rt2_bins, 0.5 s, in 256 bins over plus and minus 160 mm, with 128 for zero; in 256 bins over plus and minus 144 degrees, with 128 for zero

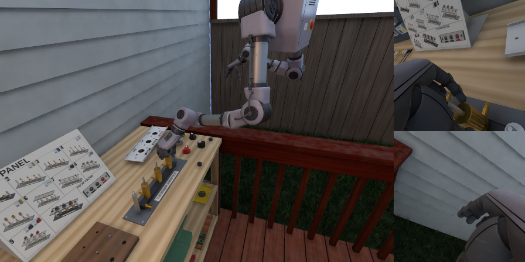R 399 -330 286, 0 0 -100, 100 0 0, 96, tips 15 -12 123, 26 105 124, 5 106 125, -16 106 122, -40 102 103. L 336 444 99, 0 -1 -100, -45 -90 1, 22, tips 15 -21 125, 23 -72 125, 5 -44 74, -11 -40 66, -27 -38 59. Base. Camera -270 991 686, 53 -69 -49, -81 -59 -4

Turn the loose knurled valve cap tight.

0 128 128 128 128 128 128 0 128 128 128 128 128 128 128 128 128 128 128 128 128 128 128 127 126 129 128 128 158 197 128 128 128 128 128 128 128 128 128 128 128 128 128 128 128 128 128 128
